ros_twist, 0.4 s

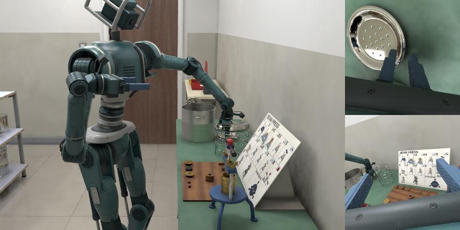R 301 -278 460, 60 79 -7, 80 -61 -3, 110. L 380 600 25, -5 31 -95, 16 -94 -31, 22. Base. Camera 888 -1287 655, -40 88 -26, 91 42 0

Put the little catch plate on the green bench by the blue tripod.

right_twist: {linear: {x: 0.000, y: 0.000, z: 0.000}, angular: {x: 0.00, y: 0.00, z: 0.00}}
right_gripper: {position: 0.110}
left_twist: {linear: {x: -0.001, y: 0.006, z: -0.018}, angular: {x: 0.00, y: 0.00, z: 0.00}}
left_gripper: {position: 0.022}
cmd_vel: {linear: {x: 0.000, y: 0.000}, angular: {z: 0.000}}
